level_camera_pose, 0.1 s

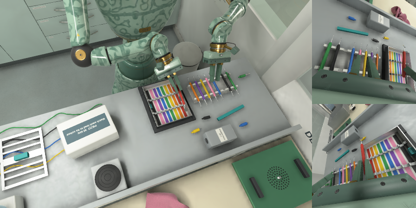R 140 787 453, 48 62 -62, -87 39 -28, 8. L 307 787 508, 5 74 -67, -94 -20 -29, 20. Base. Camera 1760, 5 90 43, 100 -6 0
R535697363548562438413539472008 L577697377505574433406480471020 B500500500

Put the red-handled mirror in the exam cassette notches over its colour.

R536699364540566437409526468000 L580700381517574435406493468020
